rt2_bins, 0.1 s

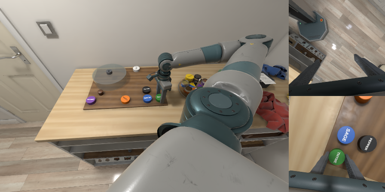R 321 -487 26, 0 0 -100, 83 -55 0, 56. L 379 423 272, 0 0 -100, 0 100 0, 128. Base. Head -51 49. Camera 102 -61 574, 42 -51 -75, -77 -64 0

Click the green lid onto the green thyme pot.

0 121 121 136 128 128 134 162 128 128 128 128 128 128 0 128 128 128 128 128
